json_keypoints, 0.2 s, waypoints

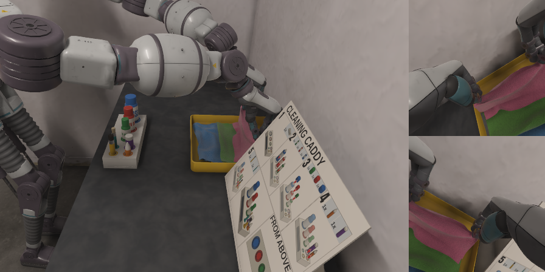R 914 -314 113, 3 1 -100, 100 -2 3, 0, tips 22 50 153, 32 63 155, 7 62 154. L 910 -117 111, 0 0 -100, -100 0 0, 0, tips 20 -49 154, 30 -64 155, 6 -61 154. Base. Camera 686 -1106 611, 6 84 -54, 100 -4 6
{"right": {"points": [909.9, -314.6, 233.0, 903.7, -313.8, 112.7, 923.7, -314.1, 113.4], "thumb": [21.6, 49.8, 153.2], "index": [31.6, 63.1, 155.0], "middle": [6.5, 62.1, 153.6]}, "left": {"points": [910.1, -116.4, 231.3, 900.1, -116.7, 111.3, 920.1, -116.7, 111.3], "thumb": [19.9, -48.6, 153.9], "index": [29.6, -63.5, 155.2], "middle": [5.9, -61.0, 153.6]}, "base": [0.0, 0.0, 0.000]}

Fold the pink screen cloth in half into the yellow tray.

{"right": {"points": [893.4, -314.1, 252.9, 888.7, -313.2, 132.6, 908.7, -313.5, 133.5], "thumb": [25.3, 79.9, 138.7], "index": [28.2, 41.6, 144.9], "middle": [6.8, 53.2, 148.3]}, "left": {"points": [890.8, -115.2, 251.2, 884.7, -116.1, 130.9, 905.5, -116.2, 131.6], "thumb": [25.3, -83.6, 138.5], "index": [28.3, -40.0, 144.5], "middle": [6.8, -51.8, 148.7]}, "base": [0.2, -0.2, 0.000]}
